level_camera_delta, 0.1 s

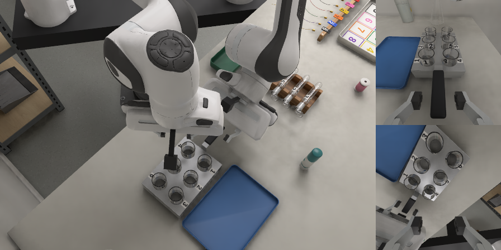R -21 630 298, 0 100 0, -100 0 7, 50. L 86 728 354, -57 47 -67, -77 0 64, 50. Camera 1589, 1 89 45, 100 -1 0

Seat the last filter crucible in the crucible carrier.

L503495504
